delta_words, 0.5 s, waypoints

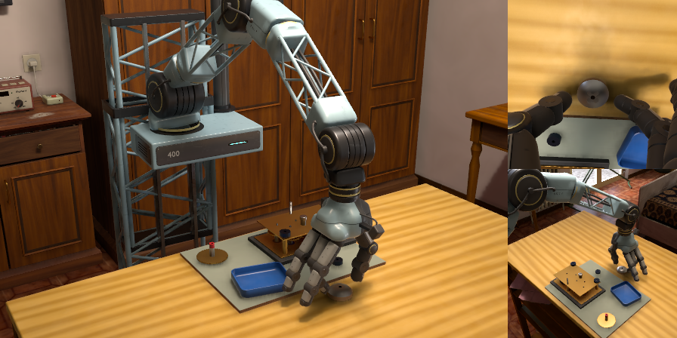R 168 655 1119, 0 100 0, -86 0 -51, 58, tips 0 -40 176, 30 107 170, 0 41 178, -30 107 170. Camera 699, 0 35 94, 100 1 0

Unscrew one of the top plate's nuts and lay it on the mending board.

R up 5 tipaway 0 close 2t500501500i500517487m500497500r500517487
